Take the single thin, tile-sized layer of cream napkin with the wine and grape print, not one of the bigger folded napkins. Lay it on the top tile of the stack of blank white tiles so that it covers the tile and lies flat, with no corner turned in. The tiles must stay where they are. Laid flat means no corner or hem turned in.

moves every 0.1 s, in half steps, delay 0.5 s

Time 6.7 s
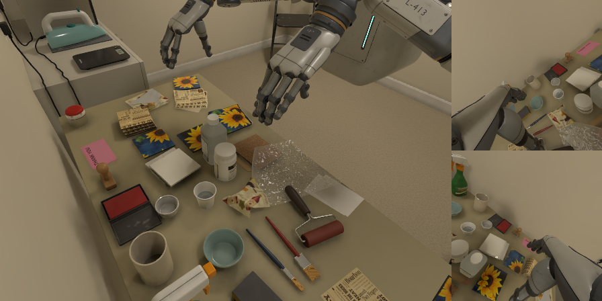C543 R476576424500600500418500443096t515488623i521606624m504606625r487607622l472604602e502554502 L527568360499600500582501557096t515512623i521394624m504394625r487393622l472396602e602547343

hold
Lm500502500
Li498500500m500519499r500511501l500502501
Li496500500m500544485r500542494l502524507
Li495500500m501555462r502563467l506554496
Lm502541456r503551448l507561468
Li498500500m502517469r502523457l505539455
Ll501510465
Lm500501494l500499484
Lm500500496r500500498
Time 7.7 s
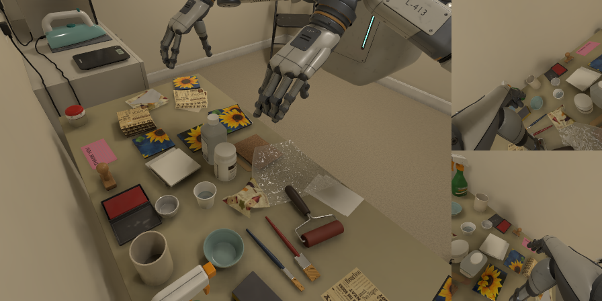C543 R476576424500600500418500443096t515488623i521606624m504606625r487607622l472604602e502554502 L527568360499600500582501557085t515512623i518395624m504428617r487423620l473411608e602547343

Rm500498500 Lm500500497r500499496l501500497
Ri498500500m500481499r500489501l500498501 Lr500500498
Ri496500500m500456485r500458494l502476507 Lr500500498
Ri495500500m502445462r502437467l506446496 Lr500500498
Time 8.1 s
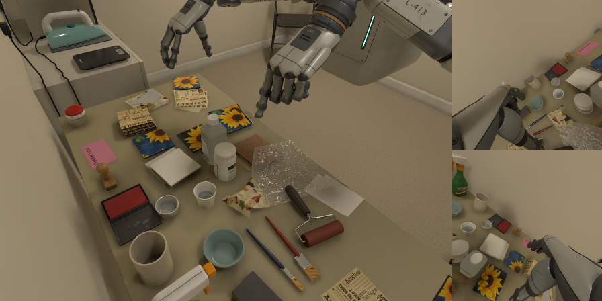C543 R476576424500600500418500443096t515488623i521606624m504606625r487607622l472604602e502554502 L527568360499600500582501557072t515512623i516395624m506456578r490460571l478461564e602547343

Rm502459456r503449447l507439468
Ri498500500m502482469r502477457l505461455
Rl501489465
Rm500499494l500500486
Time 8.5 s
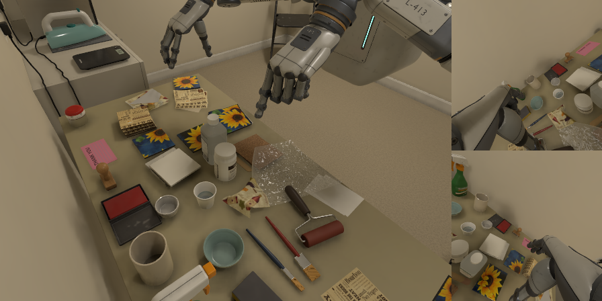C543 R476576424500600500418500443096t515488623i520606624m504594625r487599622l472602603e502554502 L527568360499600500582501557072t515512623i515394624m506456575r490460568l479461560e602547343

Rt500501500i500499500m500500495r500501495l500501493 Lt500499500i500501500
R501496493496502499500t500512501i500489501 L500504497497506503500t500488501i500511501
R501492482489506500500t500514501i500488501 L500510494493514507500t500488501i500512501
R502486469482508502500t500515501i500485501 L501516490490522510500t500485501i500515501
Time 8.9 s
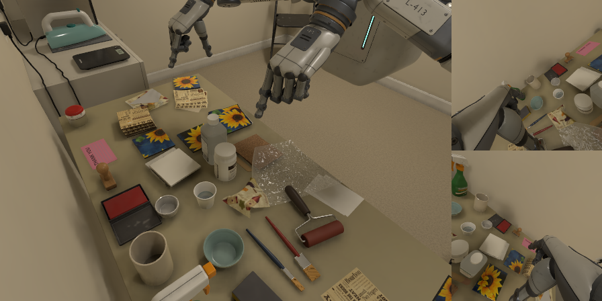C543 R476576424500600500418500443071t515488623i516605624m506544580r490539572l479537570e502554502 L527568360499600500582501557072t515512623i515394624m506456575r490460566l479461560e602547343

R503480456476510502500t500513500i500486500 L498520487491528513500t500487500i500514500
R504478449472512501500t500513500i500487500 L498524485491532516500t500487500i500513500
R504478449470512502500t500513500i500488500 L501524484491532516500t500487500i500512500
R505478450472512504500t500512500i500489500 L499522486492530517500t500488500i500505500
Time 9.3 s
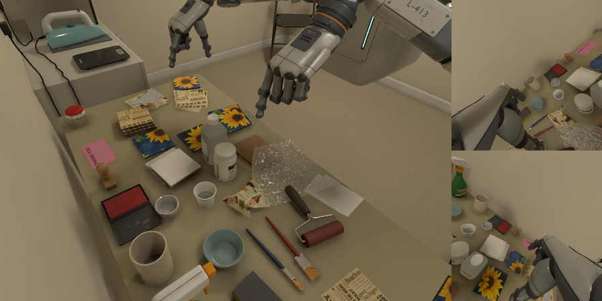C543 R477575423500600498417499444061t515495624i516598625m506543574r490540567l478539560e502554501 L527569360498600498584503554061t515505624i515402625m506456575r490460566l479461560e603547342

R505480450472512504500t500509500i500495500 L499522486492530517500i500505500
R508482453472510504500t500502500i500495500 L501524484494530519500t500498500i500504500
R512482454472508507500t500502500 L499524483495530520500t500502500i500501500
R515482457472508510500t500502499i500496499 L499522483495530520500t500493499i500508499m500500498r500500499l500500499
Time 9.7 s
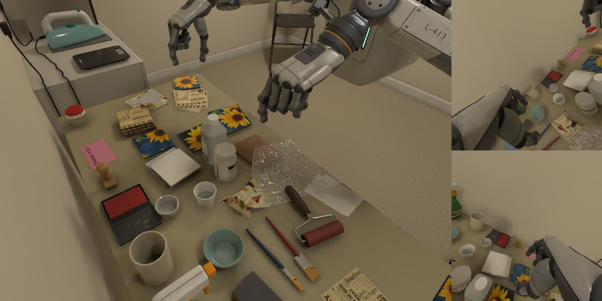C543 R477571413498598479413488452035t515512624i516581625m506543574r490540566l478539559e501556498 L526574357487599492593515535036t515489624i516419625m506456575r490460566l479461560e612551341

R521484460473508508500t501511498i501489498m500500498r500500497l501501498 L499522486496530519500t500500499i499500500m500500499r500499500l500500499
R527486462473506508500t500504499i500496499m500501500r500500499l501500500 L498524485499530518500t500491499i500509499m500500499r500500499
R531488466475506509500t500508499i500492499m500500498r500500498l501501498 L499524483501530520500t500502501i500498501m500500501r500500501l500500501
R536488470476506511500t499495501i498506501m500500502r500500502l500500501 L501522482501530520500
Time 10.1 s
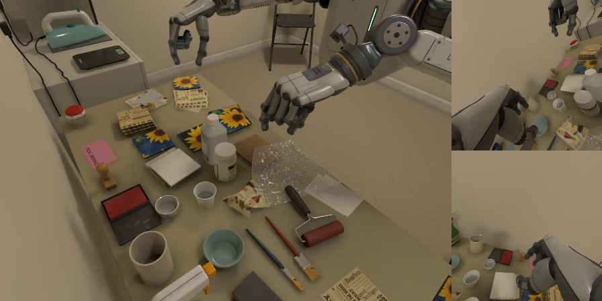C543 R479566401493591459410476463022t515521624i516572625m506543574r490540566l478539559e501558493 L525579353472596492595529512024t515480624i516426625m506456575r490460566l479461560e625555341

R540486472476504511500i499506501e498496485 L499522480499528518500
R543486472478502509500e484440499 L497518483501524517500
R533490479485500508500l500500501e479386508 L498512490501520514500
R524496489487502505500e487366505 L498510493500516511500
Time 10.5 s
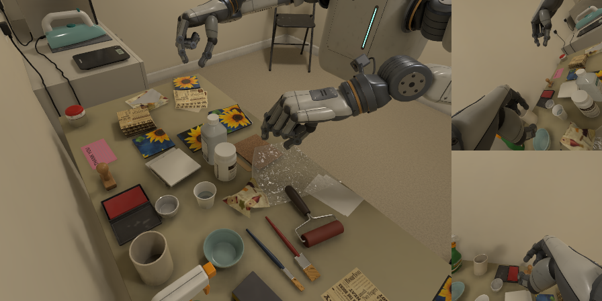C543 R483562392485580442410464474012t516528623i516565624m506544573r490540565l479539558e501563488 L525583350457590498590542490017t515476624i515431625m506456573r490460566l479461559e633556343

R522500491490502502500e501366490 L500510494500514508500
R518500492490502502500e519358474 L498510493502514507500
R524500489489502503500e541346453 L500512492503514508500
R521494492489504506500e563352435 L498512490503516511500
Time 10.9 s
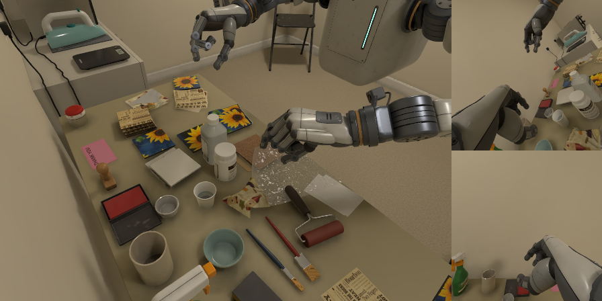C543 R492559385477568430413453483018t515523624i515570625m506543574r490540566l479539559e501560485 L524587347447584508581553474022t515479625i515427626m506456574r490460567l478461560e635560344

R518492492489504509500e571380429 L500514489503518511500
R518492492489504509500e557430438 L498516487505520513500
R524492489488502508500e540464445 L497520483508524515500
R522494488489502506500e528484455 L497522483508524515500
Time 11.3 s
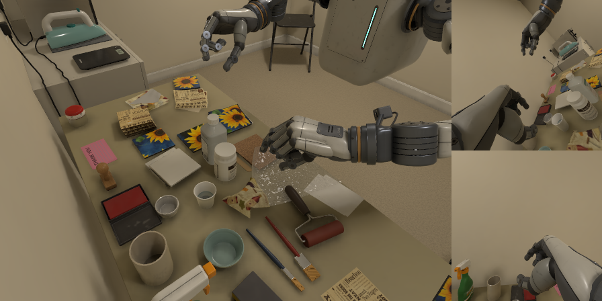C543 R497558383474561425415449488019t515523624i515570625m506543575r490540567l478539560e501530483 L524590345442581514574559466022t515479625i515427626m506456574r490460567l478461560e633565345

R519496488492500506500e520492464 L497520483508524512500
R512498492496500504500e512498478 L498514487507518510500
L497512492504514507500
L500508494502508504500
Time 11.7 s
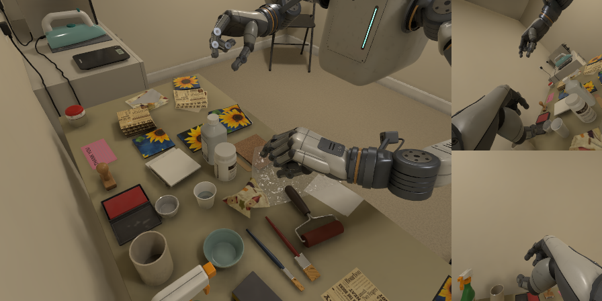C543 R501556381469552420418443494019t515523624i515570625m506543575r490540567l478539560e514506469 L523593343438574526562566459022t515479625i515427626m506456574r490460567l478461560e627572346

hold
hold
hold
hold
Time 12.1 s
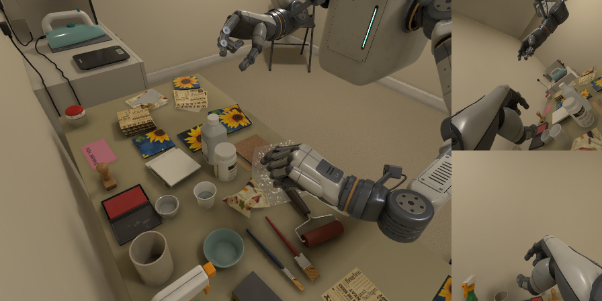C543 R505555379467547418420440497019t515523624i515570625m506543575r490540567l478539560e518503461 L523596340437566540549574454022t515479625i515427626m506456574r490460567l478461560e615576348

R501504501 L500504500
R501512501e501512499 L500512500e496514502
R500526500e501526499 L500526500e497528500
R499538499e500540497 L500540500e497536500
R500548500e497546494 L499548499500500500500e496540502
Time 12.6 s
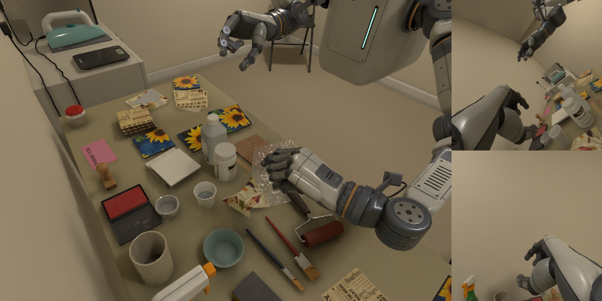C543 R505555379467547418420440497019t515523624i515570625m506543575r490540567l478539560e518503461 L523597340437565542547575453022t515479625i515427626m506456574r490460567l478461560e611576348

R500548500e497546494 L500548500e496542502
R500540500e501540499 L500540500e500540500
R500534500e501538501 L500536500e501538499
R500538500e500540500 L500538500e500538500
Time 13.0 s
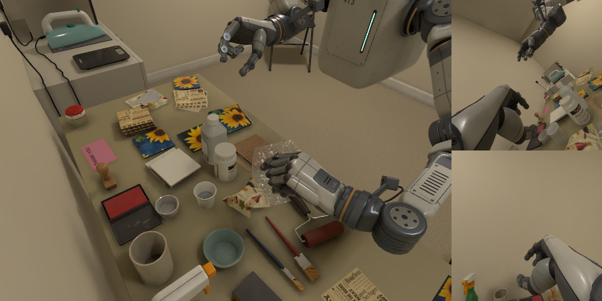C543 R505559379467547418420440497019t515523624i515570625m506543575r490540567l478539560e518506461 L523601340437565542547575453022t515479625i515427626m506456574r490460567l478461560e611579349

R500540500e499540499 L500540500e500540500
R500538500e501538499 L500538500e500538500
R500536500e501538499 L500534500e500536500
R500536500e500538500 L500536500e500536500
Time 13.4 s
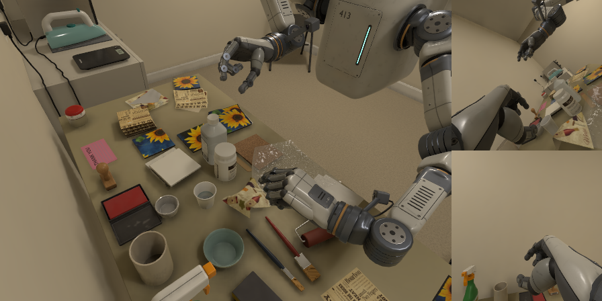C543 R505569379467547418420440497019t515523624i515570625m506543575r490540567l478539560e518515460 L523611340437565542547575453022t515479625i515427626m506456574r490460567l478461560e610588349

R500536500e500536500 L500536500e500536500
R500536500e500536500 L500536500e500536500
R500536500e500536500 L500536500e500536500
R500534500e501536501 L500536500e500536500
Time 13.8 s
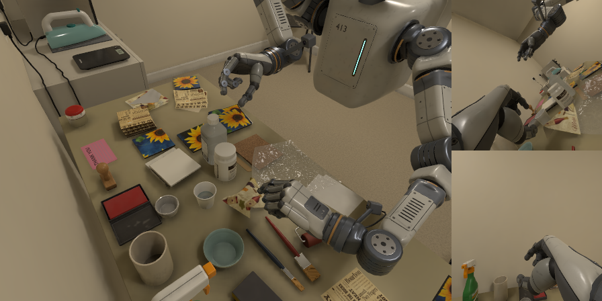C543 R505578379467547418420440497019t515523624i515570625m506543575r490540567l478539560e518524460 L523619340437565542547575453022t515479625i515427626m506456574r490460567l478461560e610596349

R500528500e503532506 L500528500e503536497
R500516500e504522507 L500514500e504524496
hold
hold
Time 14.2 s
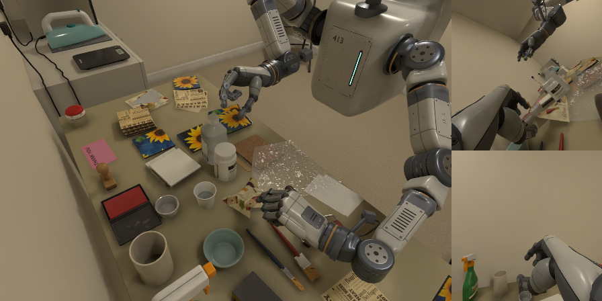C543 R505586379467547418420440497019t515523624i515570625m506543575r490540567l478539560e518532460 L523627340437565542547575453022t515479625i515427626m506456574r490460567l478461560e610604349

hold
hold
hold
R500500500 L486504517500502500500
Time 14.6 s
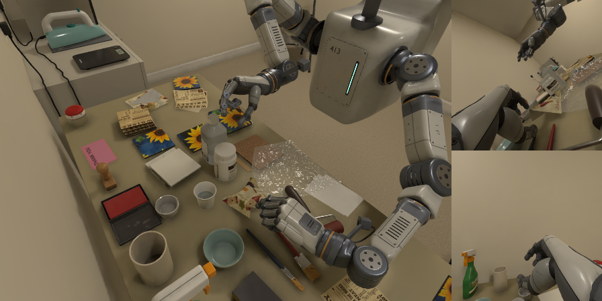C543 R505591379467547418420440497019t515523624i515570625m506543575r490540567l478539560e518539461 L523632340437565542547575453022t515479625i515427626m506456574r490460567l478461560e611611349

L474506531500504500500
L474504533
L480502528
L487502520
L491500513
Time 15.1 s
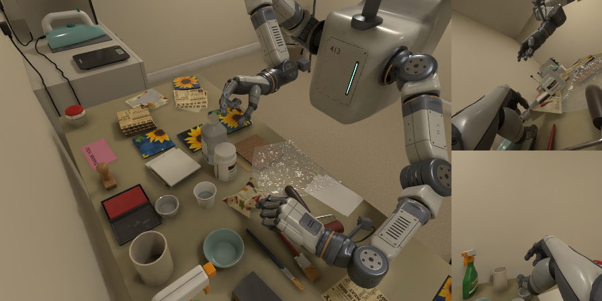C543 R505591379467547418420440497019t515523624i515570625m506543575r490540567l478539560e518538461 L523632340437565542547575453022t515479625i515427626m506456574r490460567l478461560e611611349

L495500506
hold
hold
Lt500493500i500506500
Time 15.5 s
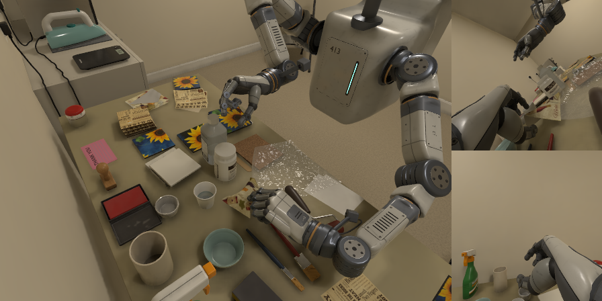C543 R505591379467547418420440497019t515523624i515570625m506543575r490540567l478539560e518538461 L518633346438565543546575452022t515479625i515427626m506456574r490460567l478461560e609613350

hold
Lt500493500i500507500
Lt500494500i500507500
Lt500495500i500507500
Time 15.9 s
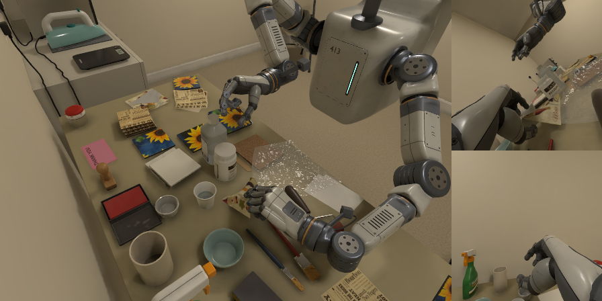C543 R505591379467547418420440497019t515523624i515570625m506543575r490540567l478539560e518538461 L516633348438565543546575452022t515479625i515427626m506456574r490460567l478461560e609614350

Lt500494500i500507500
Lt500494500i501507500
Lt500494500i501507500
Lt500494499i501507499
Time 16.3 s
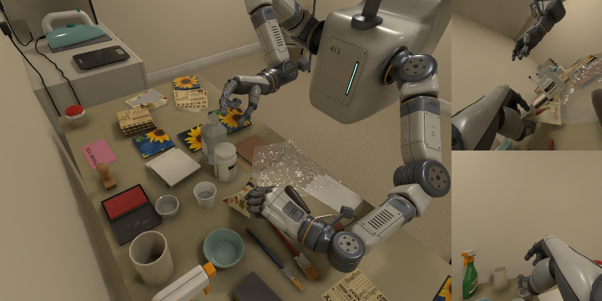C543 R505591379467547418420440497019t515523624i515570625m506543575r490540567l478539560e518538461 L516633348438565543546575452011t515472625i516434626m506456574r490460567l478461560e609614350

Lt500494499i501506499
Lt500495500i501506499
hold
Lt499493499i500506498
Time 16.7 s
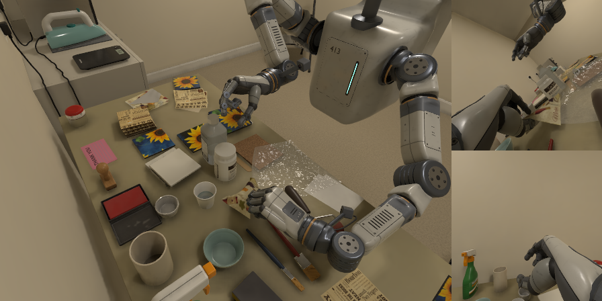C543 R505591379467547418420440497019t515523624i515570625m506543575r490540567l478539560e518538461 L516633348438565543546575452000t515465625i516443626m506456574r490460567l478461560e609614350

Lt500495498i500503499r500500499
Lt500493497i500506498m500500498r500500498l501500498
Li501506498m500500497r500500497l501500497
Lm500500497r500500497
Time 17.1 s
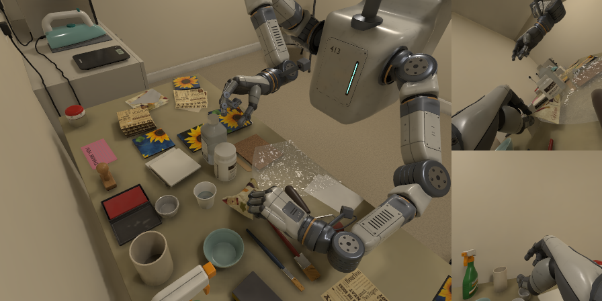C543 R505591379467547418420440497019t515523624i515570625m506543575r490540567l478539560e518538461 L516633348438565543546575452000t515461625i517447626m506456574r490460567l478461560e609614350

Lt500491498m500500497l500499498
Lr500499498
hold
Li501506499l500500499
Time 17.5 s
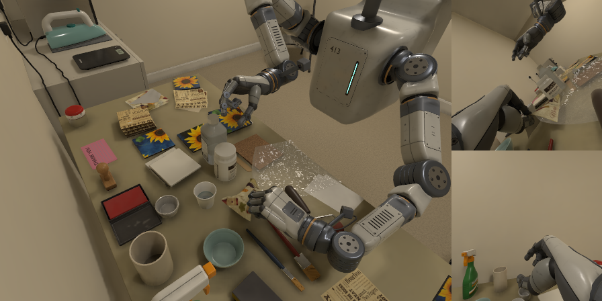C543 R505591379467547418420440497019t515523624i515570625m506543575r490540567l478539560e518538461 L516633348438565543546575452000t515462625i517449625m506456573r490460565l479461559e609614350

hold
hold
hold
hold
L500488503497498497500
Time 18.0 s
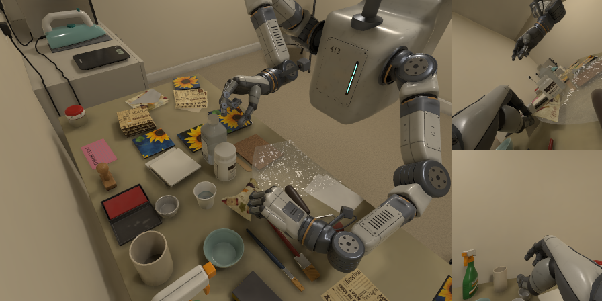C543 R505591379467547418420440497019t515523624i515570625m506543575r490540567l478539560e518538461 L516633348438565543546575452000t515462626i517449625m506456570r490459562l479460556e609614350

L499472504494494495500
L499454507490490490500
L496440510484488488500
L495426512480482484500e537444472
L493424510479476481500
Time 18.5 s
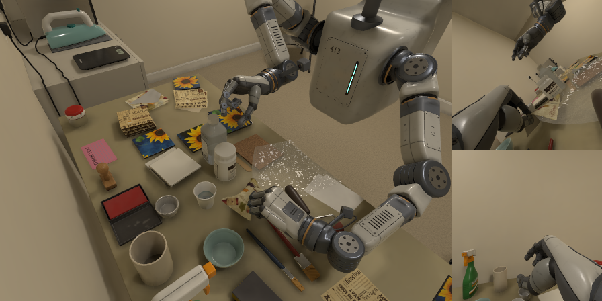C543 R505591379467547418420440497019t515523624i515570625m506543575r490540567l478539560e518538461 L516633348438565543546575452000t515460625i517447626m506456570r490459562l478460556e609614350

L495436506481472482500
L493450504485470484500
L492460500488468486500
L491464497488466486500
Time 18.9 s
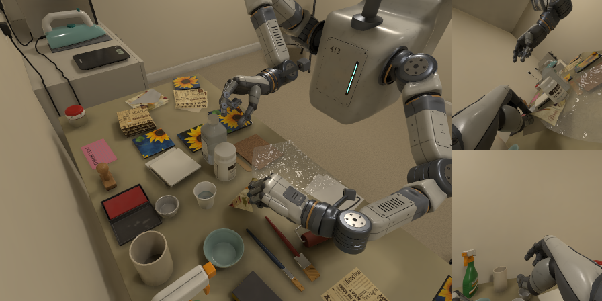C543 R505591379467547418420440497019t515523624i515570625m506543575r490540567l478539560e518538461 L516624349440573533554568450000t515460625i517447626m506456570r490459562l478460556e615609347

L491470497491466486500
L491474497492464488500
L491478495492464488500
L490478493494464486500
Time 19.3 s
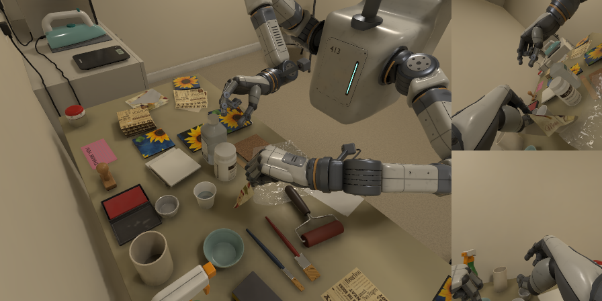C543 R505591379467547418420440497019t515523624i515570625m506543575r490540567l478539560e518538461 L515611350446584511572552454000t515460625i517447626m506456570r490459562l478460556e621596342

L490480493494464486500
L490482493494464486500
L490482493495464487500
L488482492497466486500
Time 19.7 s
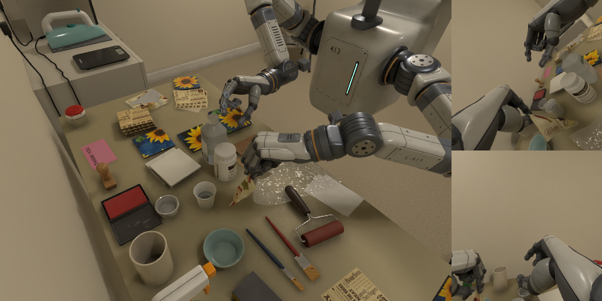C543 R505591379467547418420440497019t515523624i515570625m506543575r490540567l478539560e518538461 L513604349454589491586541470000t515460625i517447626m506456570r490459562l478460556e620587341

L488482492497464486500
L490482493497464486500e450468513
L491482492499466486500e445466518
L490482490499466486500e448468520
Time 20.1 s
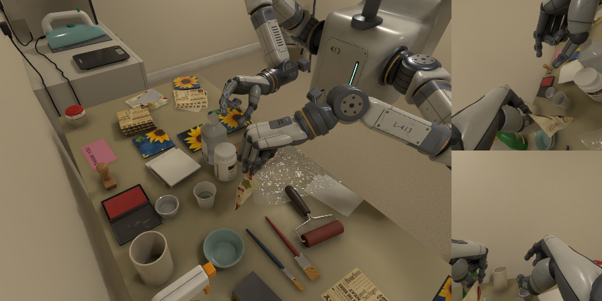C543 R505591379467547418420440497019t515523624i515570625m506543575r490540567l478539560e518538461 L511600347468592476595531493000t515460625i517447626m506456570r490459562l478460556e612583341

L488484492499466486500
L488484492502466486500
L490484490502466486500
L488484489502468486500
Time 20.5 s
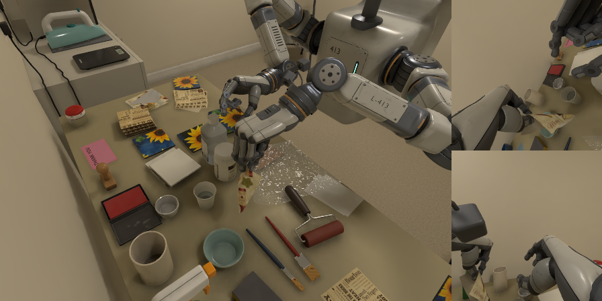C543 R505591379467547418420440497019t515523624i515570625m506543575r490540567l478539560e518539461 L510596345485594468596521518000t515460625i517447626m506456570r490459562l478460556e601577343

L491486492502472489500
L494488495503478491500
L496492496503484494500
L496494496501490496500
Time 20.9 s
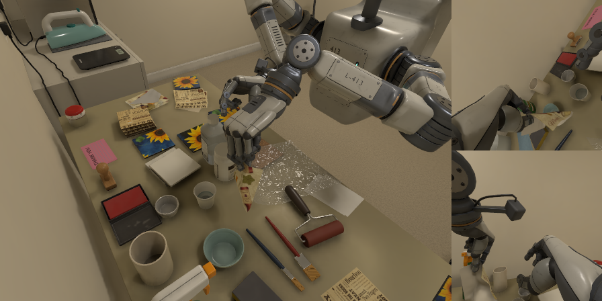C543 R505591379467547418420440497019t515523624i515570625m506543575r490540567l478539560e518539461 L508592343504595468590511543000t515460625i517447626m506456570r490459562l478460556e590571348

hold
L500500500500498500500
hold
hold
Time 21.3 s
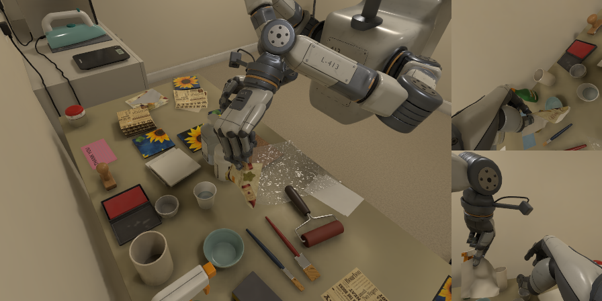C543 R505591379467547418420440497019t515523624i515570625m506543575r490540567l478539560e518539461 L507589341519594472579502561000t515460625i517447626m506456570r490459562l478460556e580566355

hold
hold
R505498480494500497500e491516489
R507496460490502493500e485532478
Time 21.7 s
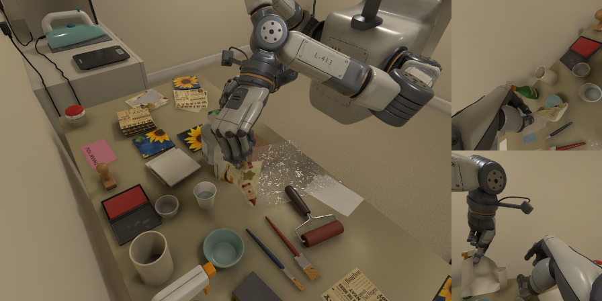C543 R505591379467547418420440497019t515523624i515570625m506543575r490540567l478539560e518539461 L507588341522594474576500565000t515460625i517447626m506456570r490459562l478460556e578565357

R509496446487504488500e492532465 L499500499
R509494440485504486500
R508498436485504489500
R502504436487504491500
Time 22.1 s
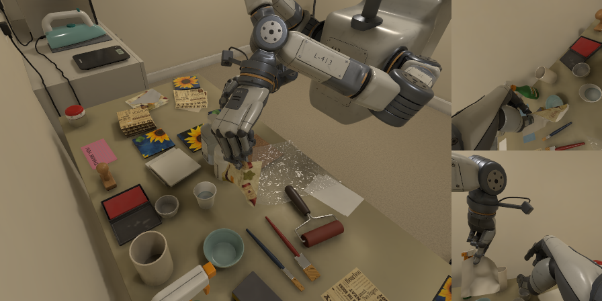C543 R505591379467547418420440497019t515523624i515570625m506543575r490540567l478539560e518539461 L507588341522594474576500565000t515460625i517447626m506456570r490459562l478460556e578565357

R495508446
R492510462
R492512473500500500500
R494510480
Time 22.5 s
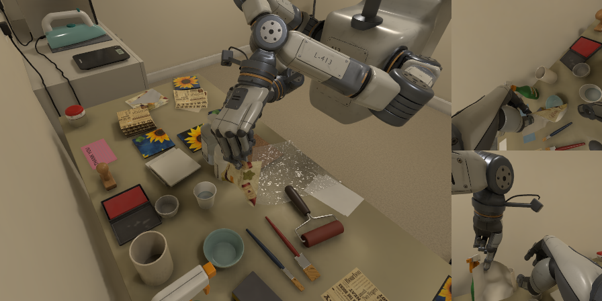C543 R507589368469541415416446504019t515523624i515570625m506543575r490540567l478539560e517545455 L507588341522594474576500565000t515460625i517447626m506456570r490459562l478460556e578565357

R495504490
hold
hold
R500500500t501505500i500496500
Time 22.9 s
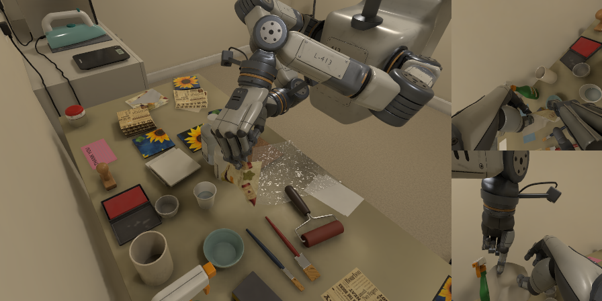C543 R506591356469538413414450509019t515523624i515570625m506543575r490540567l478539560e519550446 L507588341522594474576500565000t515460625i517447626m506456570r490459562l478460556e578565357

hold
Rt500505500
Rt500504500i500496500
Rt500503500i500496500
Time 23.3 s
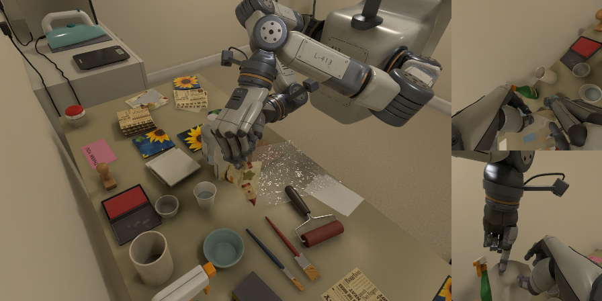C543 R505592354469538413414450509019t515523624i515570625m506543575r490540567l478539560e519552445 L507588341522594474576500565000t515460625i517447626m506456570r490459562l478460556e578565357

Rt500503500i500496500
Rt500503500i500496500
Rt500503500i500496500
Rt500504500i500496500
Ri500496500
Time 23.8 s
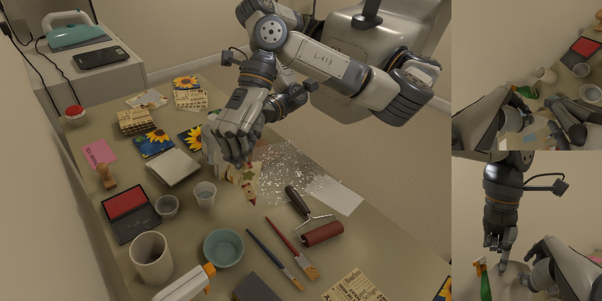C543 R505592354469538413414450509011t515529624i515566625m506543574r490540567l478539560e519552445 L507588341522594474576500565000t515460625i517447626m506456570r490459562l478460556e578565357

Rt499504500i500496500
Rt500504500i501495500
Rt500504500i501495500
Rt500504500i501495500
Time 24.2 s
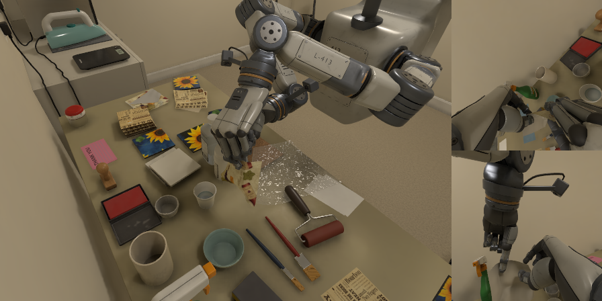C543 R505592354469538413414450509004t515533624i516561625m506543574r490540567l478539560e519552445 L507588341522594474576500565000t515460625i517447626m506456570r490459562l478460556e578565357

Rt500504500i500496500
Rt500504500i501495499
Rt500505500i501494498
Ri500497499
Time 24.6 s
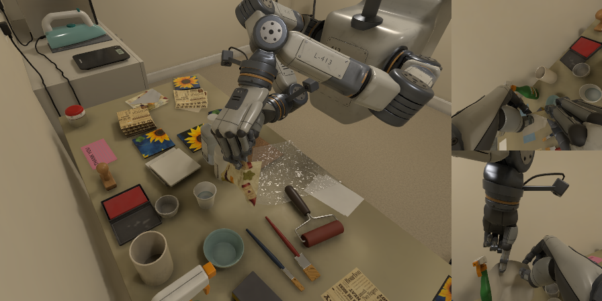C543 R505592354469538413414450509000t515537624i516556626m506543574r490540567l478539560e519552445 L507588341522594474576500565000t515460625i517447626m506456570r490459562l478460556e578565357

Rt500505498i500494498m500500498r500500498l501500499
Rm500500497r500500497l501500498
Rm500500497l501500497
Rm500500497r500500497
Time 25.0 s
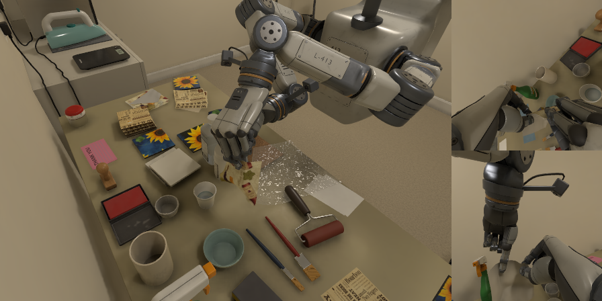C543 R505592354469538413414450509000t515540625i517553626m506543574r490540567l478539560e519552445 L507588341522594474576500565000t515460625i517447626m506456570r490459562l478460556e578565357

Rr500501498l500501498
Rr500501498
Rm500500499
hold
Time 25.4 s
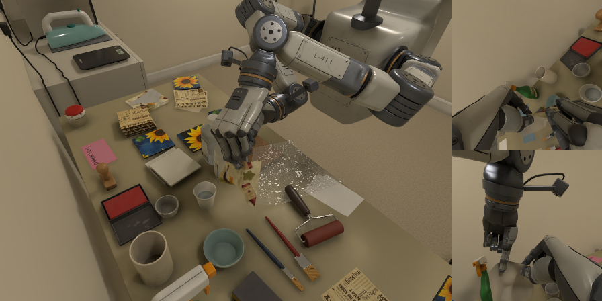C543 R505592354469538413414450509000t514539625i517551626m506543572r490540564l479539558e519552445 L507588341522594474576500565000t515460625i517447626m506456570r490459562l478460556e578565357

hold
hold
hold
hold
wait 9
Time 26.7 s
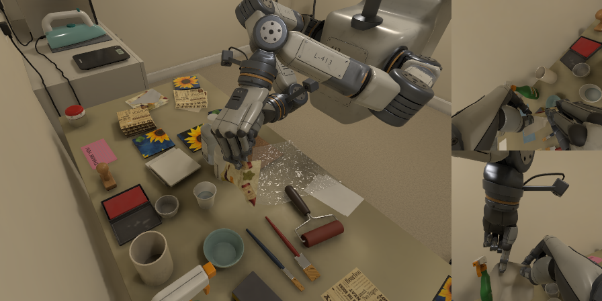C543 R505592354469538413414450509000t514539625i517551625m506543569r490541562l479540556e519552445 L507588341522594474576500565000t515460625i517447626m506456570r490459562l478460556e578565357

Lt501495498i501506498
Lt500503500i499498500m500500502r500500502l500500502
Lt500511500i499489500m500500504r500501503
Lt500513500i498485500m500500504r500501503
Lt500511499r500500502l500500502
Lr500500502
Li500498500
